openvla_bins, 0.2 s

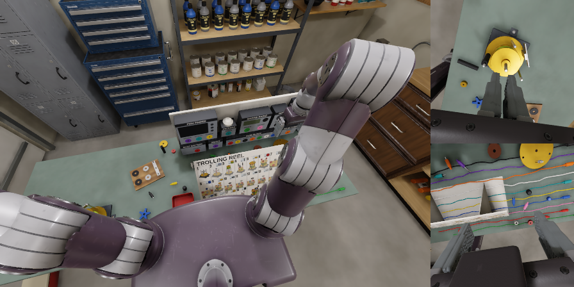R 305 -54 679, 0 54 84, 98 -18 12, 94. L -598 274 607, -1 54 84, -41 -77 49, 10. Base. Camera 895, 0 -54 -84

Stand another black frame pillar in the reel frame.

128 128 128 128 128 128 255 130 150 127 128 116 109 39 128 128 128
